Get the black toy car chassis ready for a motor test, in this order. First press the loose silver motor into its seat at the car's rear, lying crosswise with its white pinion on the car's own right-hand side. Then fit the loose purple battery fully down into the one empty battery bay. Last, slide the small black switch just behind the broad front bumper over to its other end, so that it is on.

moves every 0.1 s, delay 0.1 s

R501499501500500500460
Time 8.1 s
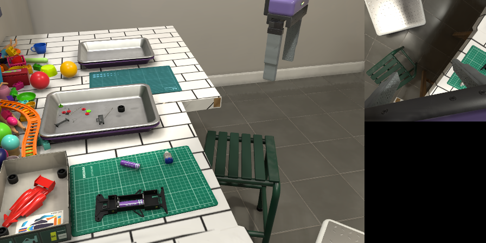C532 R551577424500600500448500415110e591501349

R496502501500503500460
R487507501500507500460
R474516501500514500460
R460524501499521501464
R452530501499525501500
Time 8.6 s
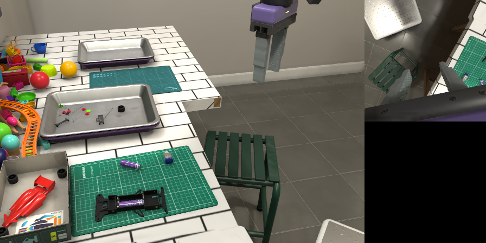C532 R543583424501600500435501424049e587504351

R449532501500526500500
R449533501500524501500
R449533501500521501500e475533519
R450534501500519501500
R450536501500516501500
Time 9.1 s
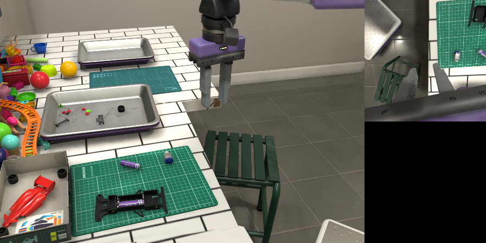C532 R515601424501600500409501459034e572517360

R451536501499513502500
R453535501500509502500
R461529501500506501500
R473520500
R485510501500501502500
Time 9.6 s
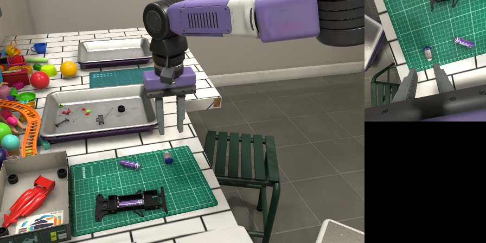C532 R491620425502600500403502478034e558530375

R494503500
hold
hold
R501498501
hold
R501498501
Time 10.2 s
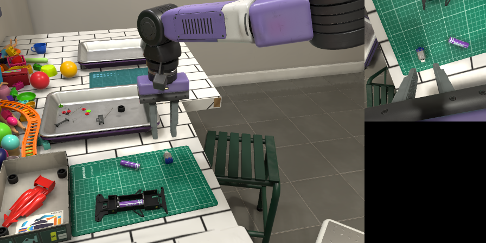C532 R488622425500600500402500478034e556532378

R501496502
hold
hold
hold
R503506497e500499499
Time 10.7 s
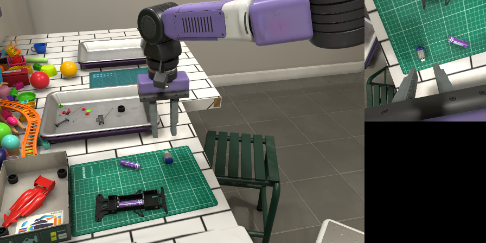C532 R488621425500600500402500478034e556531378

R505514494e503504498
R505520492
R505522493500499500500
R503519495
R502513498
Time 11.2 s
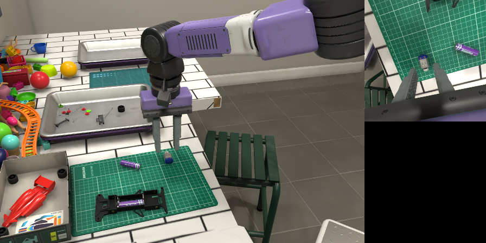C532 R490631422500600500403500477034e558535377

R501506500
hold
hold
hold
R500499500499500500482
hold
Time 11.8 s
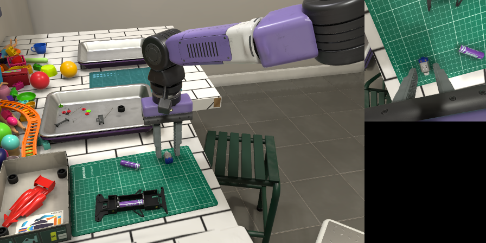C532 R490634421500600500403500477034e558537378

R501498501
hold
R500494500
R500486499500500500497
R498480489500501500500
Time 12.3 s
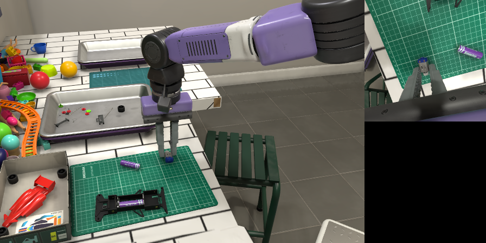C532 R490632421500600500403500477019e558537378

R495478474500502500500e505485488
R491482460501502500500e507487487
R489489450500503500500e510493488
R489496447500503500500e507497492
R490501451500503500500e504499496
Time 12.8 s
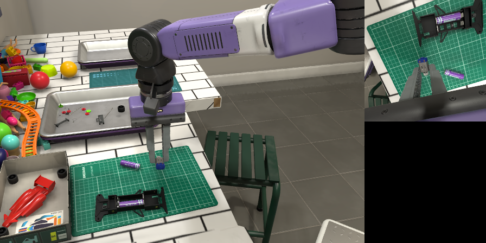C532 R486625402500600500402500481019e561531372

R492503460
R495505473499501501500
R497505485
R499502494
hold
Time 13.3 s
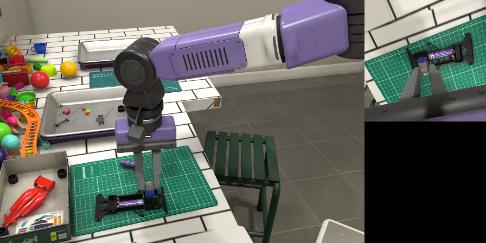C532 R482627386500600500401500484019e562533372

hold
R501503500
R502509500
R502511501500499500500
R501509501
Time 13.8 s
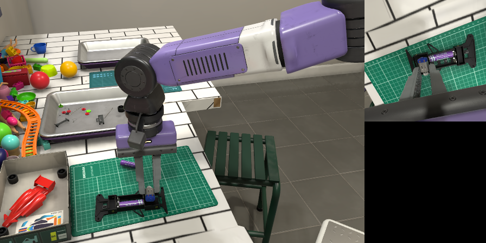C532 R482630385500600500401500484019e562534372

R501505500
hold
hold
hold
R501498501500500500510
R501498501500500500506
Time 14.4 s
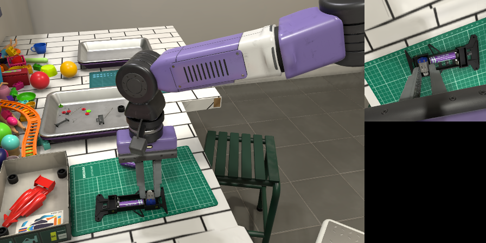C532 R482633385500600500401500483019e562536373

hold
hold
R500496500
R500493500
R501492501
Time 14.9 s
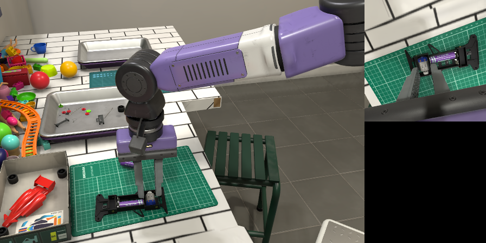C532 R482632385500600500401500483025e562536373

R501495501
hold
hold
hold
R501499497500500500475
R502499493
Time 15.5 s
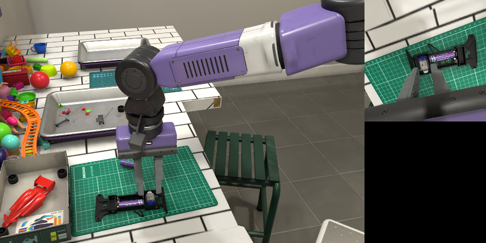C532 R482631385500600500401500483025e562535373

R502499492
R502499494
R501502497
R501506499
R501508500e498502503
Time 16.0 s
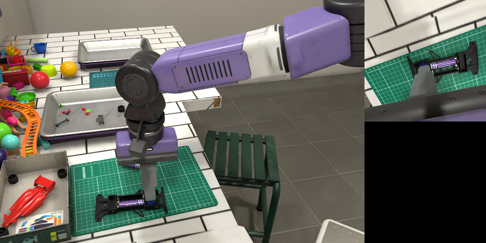C532 R483632382500600500401500483000e563535372

R501510500
R501513500
R501516501
R501517501
R502516501
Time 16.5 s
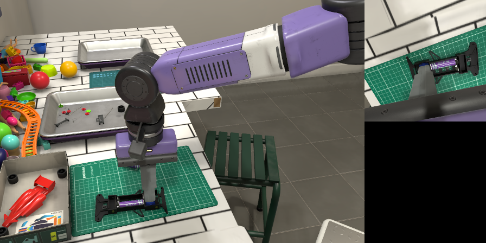C532 R483632382500600500401500483000e562535373

R502508501
R502498501
R502488501
R501479501
R501483501
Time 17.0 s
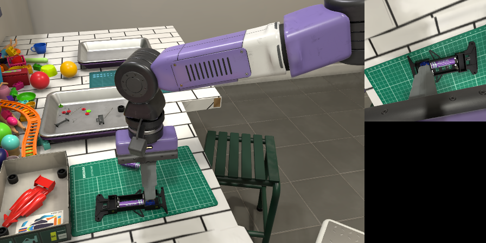C532 R483629382500600500401500483000e563535372

R501493501
hold
hold
R498495509500492500530
R494491519500482500500e492494506
R489491531500468500500e487495512
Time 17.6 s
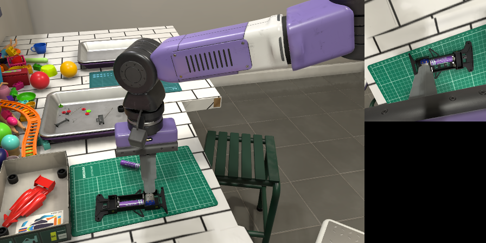C532 R482626383500600500402500478000e563532371

R485494540500456500500e482499519
R484498545500450500500e480503524
R485499543500451500500e479504526
R488502535500462500500
R491505525500476500500
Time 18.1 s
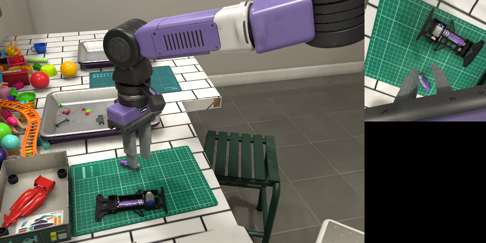C532 R475624404500600500446500416030e553532381

R496503513500488500500
R500500505
hold
hold
hold
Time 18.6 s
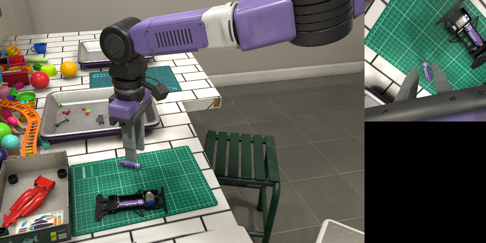C532 R472626411501600500467500406030e550534387

hold
hold
R501499499
hold
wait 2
R501504500
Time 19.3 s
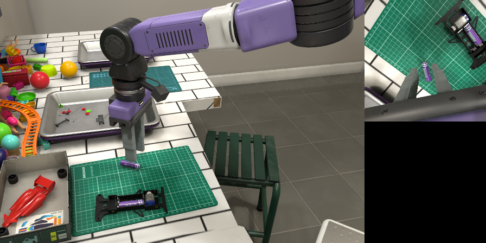C532 R472626410500600500467500406030e551534387

R501510500500499501500
R501513501
R501513500
R501512501
R501509501
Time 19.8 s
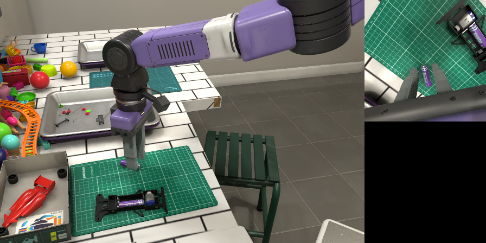C532 R473632410500600500467500405030e551537388

R501504501
hold
R501499500
hold
R500498500500500500481
hold
R501498501
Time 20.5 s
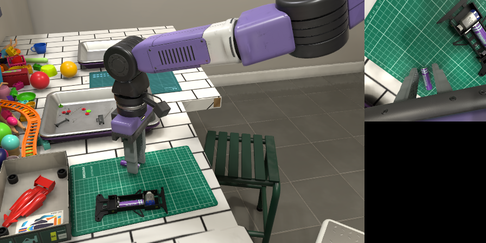C532 R472635410500600500467500405030e551539389

hold
R501499500500499500497
hold
R501497500499500500500
R500489499499502500500
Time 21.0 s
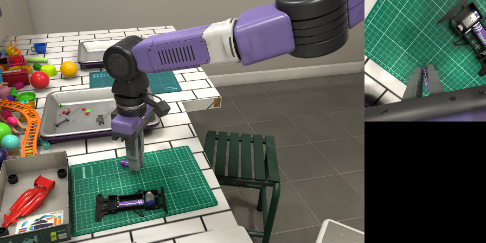C532 R472635410500600500468500405013e551539389

R500481498500506500500e499487494
R499478493500520499500
R499480488498535497500
R498486485497544496500
R498493485497547497500e494492504
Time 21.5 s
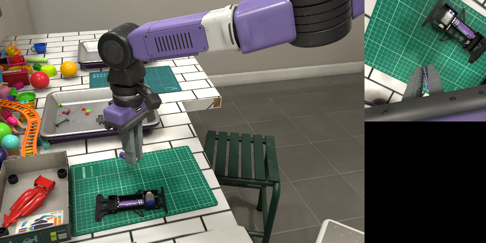C532 R472627407502600498442500419013e550534388

R499497484496548498500e497493500
R499497483495548499500e499493496
R498497483495548499500
R498497483495548500500
R498497483495547501500
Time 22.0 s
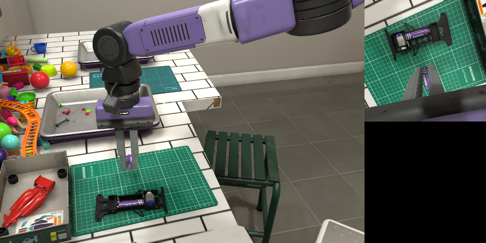C532 R470625398500599489400500496013e549530387

R499498484495547502500e513493480
R499499484496548503500e514493478
R498500483496548503500e518497478
R498502483497547504500e520501478
R498504484498544504500e519504481
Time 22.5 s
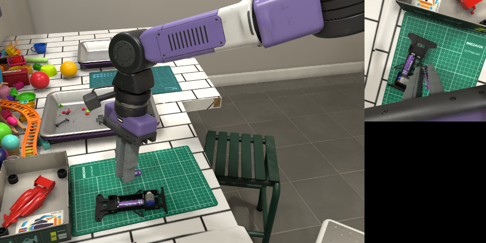C532 R469625388485598487435500576013e556528376

R499504487498533504500e515504486
R499503492499521503500
R500501496500511501500
hold
hold
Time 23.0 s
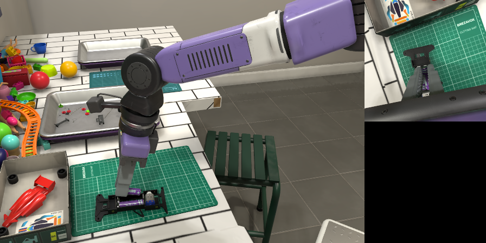C532 R468628382474597496483500599013e563529370

hold
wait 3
R501499502
hold
hold
R501498500
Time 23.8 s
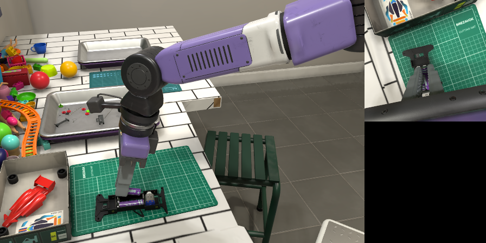C532 R468628383475597496483500599013e563530370

R501499500
R501503500
R502508500
R503507500
R503504501
hold
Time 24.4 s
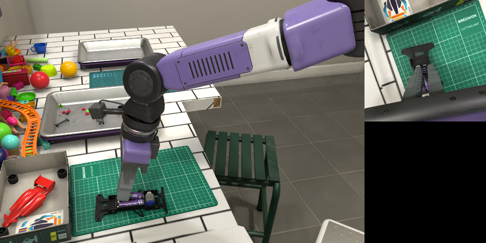C532 R469631382475597496483500599013e563531371

hold
R501498500
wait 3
R501499501500500500507
hold
hold
R501498500
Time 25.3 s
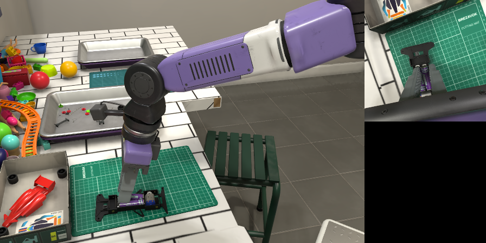C532 R469631383475597496483500599020e563532370

R499495500
R497490500
R497490500
hold
hold
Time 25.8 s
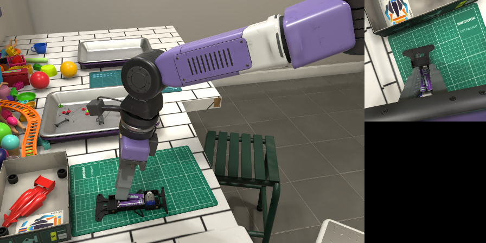C532 R468629382475597496483500599020e563531370

hold
R501498500500500500480
hold
hold
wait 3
R500500501
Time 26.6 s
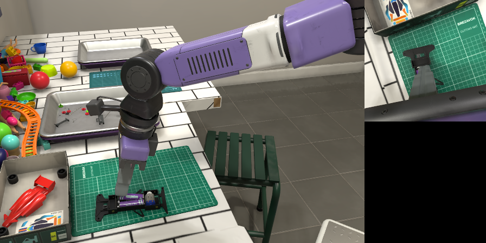C532 R468629382475597496483500599000e563531370

R500503501
R500505501
R500506500
R500508500
R501510501
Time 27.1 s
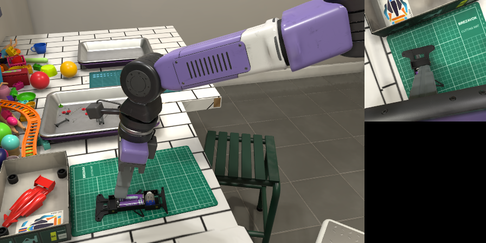C532 R467631382475597496483500599000e562532371

R501507501
hold
hold
R500499500
R496492499
R483491493
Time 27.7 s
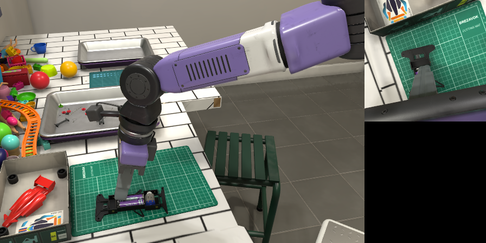C532 R467632382475597496483500599000e562533372

R472495488
R478503491
R489507495
R497508498499500501500
R500506500
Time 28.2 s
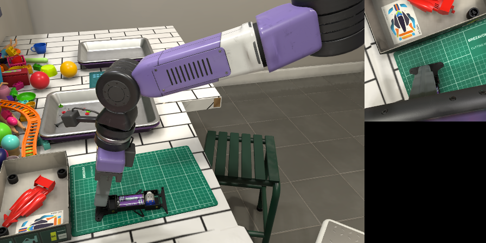C532 R458633378475597496483499599000e555536382

R501502501
R500501502
R500501504
R500501505
R500501505
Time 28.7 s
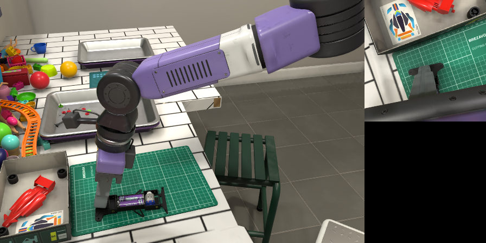C532 R457633379475597496483500599000e554537383

R500500505
R500495504e499494498
R501490503
R501490501
hold
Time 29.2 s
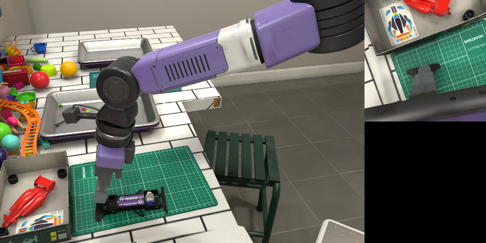C532 R457631380475597496483500599000e554535382

hold
hold
hold
hold
R500498500
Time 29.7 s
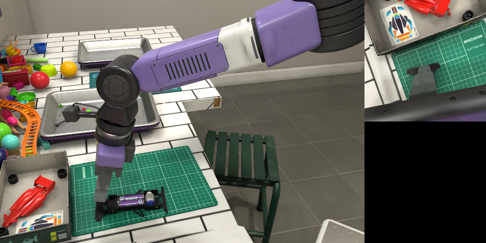C532 R457631380475597496483500599000e554534381

hold
hold
hold
R501499500
R501498500500500500540
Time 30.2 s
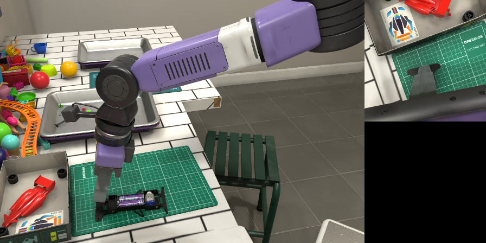C532 R457631380475597496483500599000e554534382

R503491501500500500540
R505482501500500500540
R509469501500500500540
R512457503500500500540
R514451502500500500534
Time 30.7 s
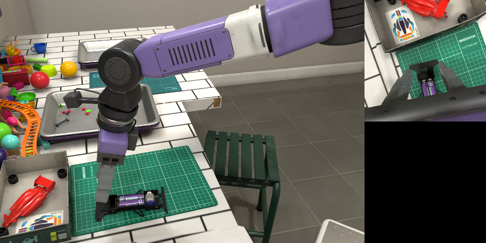C532 R460621380475597496483500599067e557530377

R514451503e517480479
R511460503e513493486
R508472502e508498492
R504484501
hold
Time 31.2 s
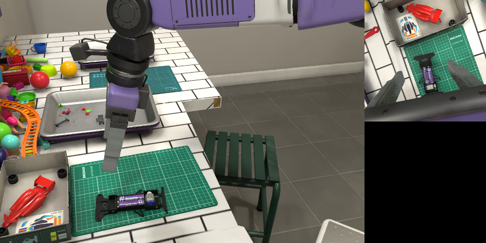C532 R465601381474597496483500599091e564521367

R501498501
hold
hold
hold
hold
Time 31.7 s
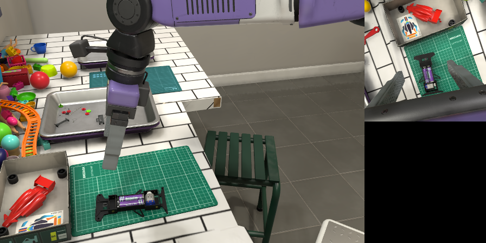C532 R465601381475597496483500599091e565521366

hold
hold
hold
hold
hold
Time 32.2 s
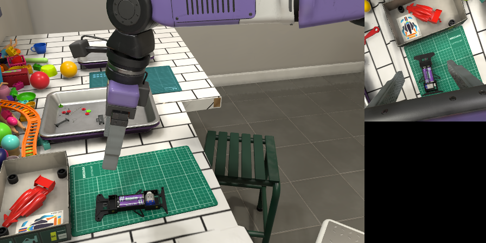C532 R465601381475597496483500599091e565521366

hold
hold
hold
hold
hold
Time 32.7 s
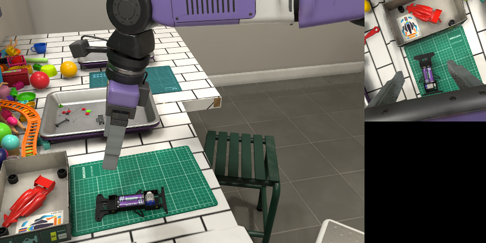C532 R465601381475597496483500599091e565521366

hold
hold
hold
hold
hold
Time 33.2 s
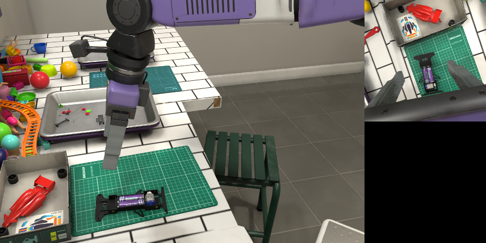C532 R465601381475597496483500599091e565521366

hold
hold
hold
hold
hold
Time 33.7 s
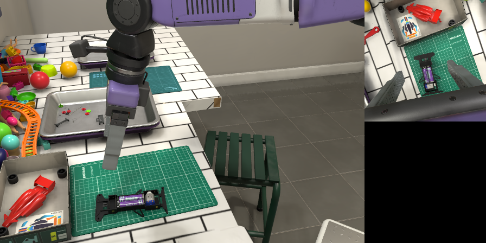C532 R465601381475597496483500599091e565521366

hold
hold
hold
hold
hold
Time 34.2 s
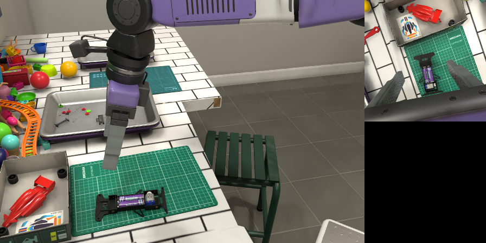C532 R465601381475597496483500599091e565521366

hold
hold
hold
hold
hold
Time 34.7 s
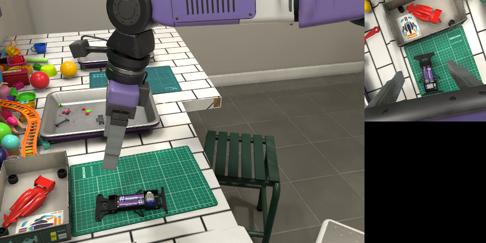C532 R465601381475597496483500599091e565521366

hold
hold
hold
hold
hold
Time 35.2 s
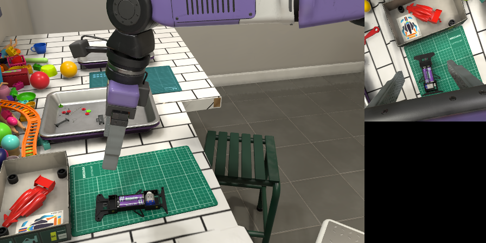C532 R465601381475597496483500599091e565521366

hold
hold
hold
hold
hold
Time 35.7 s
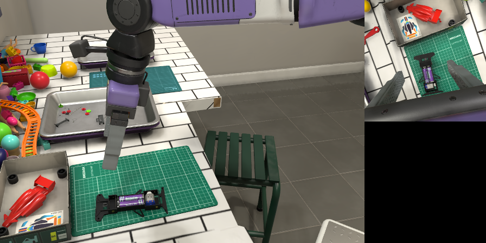C532 R465601381475597496483500599091e565521366

done
